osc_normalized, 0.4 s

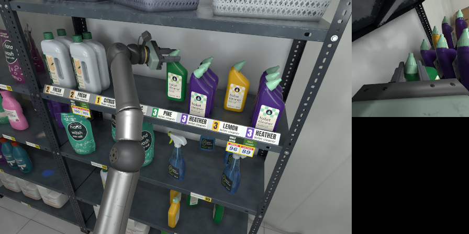R 663 -17 981, 71 -69 -13, -67 -61 -42, 30. Base. Camera -145 -289 1240, 80 26 -54, 33 -94 3

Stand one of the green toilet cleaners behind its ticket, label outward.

[0.294, 0.024, -0.132, 0.003, 0.003, 0.028, 1.00, 0.000, 0.000, 0.000]
